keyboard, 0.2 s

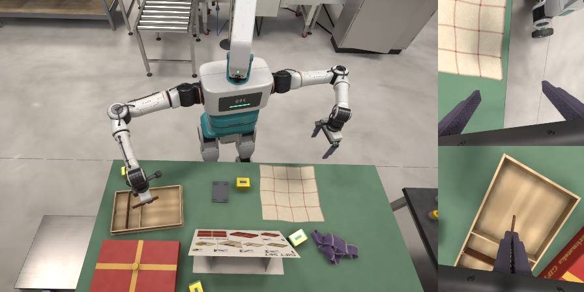R -320 1116 386, -3 100 -2, 44 -1 -90, 3. L 562 1044 669, 0 100 0, -21 1 98, 128. Base. Camera 2017, 2 84 53, 100 -2 0

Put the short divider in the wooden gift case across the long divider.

R> a53 f2 s11 e10 x3
